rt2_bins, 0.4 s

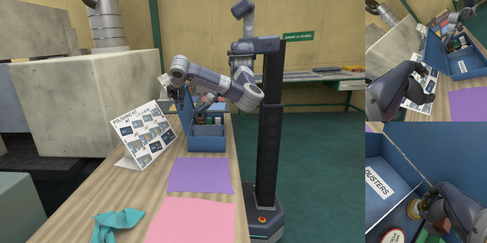R 328 13 86, 1 1 -100, 96 27 1, 24, tips 14 25 125, 24 64 126, 6 64 126, -10 40 66, -21 40 59. L 382 413 337, 6 -17 -98, -34 92 -18, 55, tips 15 -12 124, 24 -82 125, 6 -82 125, -10 -40 66, -21 -40 60. Base. Camera 193 1343 603, 18 -92 -35, -98 -17 -8

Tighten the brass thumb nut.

0 128 128 128 128 128 128 242 131 154 115 126 115 123 127 117 122 128 128 124 128 128 126 128 128 128 128 128 128 109 128 128 128 128 128 128 128 128 128 128 128 128 128 128 128 128 128 128
